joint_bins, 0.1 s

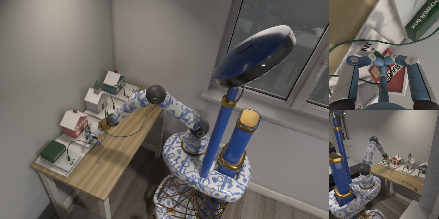R joints -32 43 -9 101 0 -7 9, 660 260 85, 66 23 -71, 67 23 70, 1, tips 0 -9 131, 8 2 133, -9 2 133. Torso joints 515. Base. Camera -133 962 1277, 29 -67 -68, -88 -47 9

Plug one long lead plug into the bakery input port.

129 129 128 128 128 127 128 0 128 128 128 128 128 128 128 128 128 128 128 128 128
